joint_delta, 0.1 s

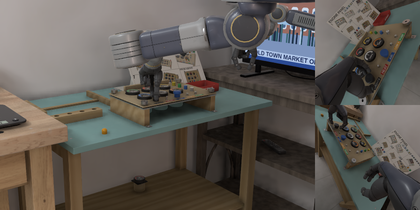R joints 69 75 -80 97 80 -65 -5, 517 -276 172, 0 0 -100, 87 50 0, 23, tips 15 27 124, 24 66 125, 6 66 126, -10 40 66, -21 39 59. L joints 37 77 -93 81 66 -50 20, 590 102 99, -1 -1 -100, -87 50 1, 35, tips 15 -22 124, 24 -72 125, 7 -72 125, -10 -40 60, -22 -40 53. Torso joints 573. Base. Camera -641 1024 500, 77 -58 -27, -60 -80 1

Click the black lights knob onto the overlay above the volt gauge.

R500500500500500500500501i500500500m500500500r500500500l500500500 L500500500500500500500501t500501500i500500500m500499500r500500501l501501505 B500500500
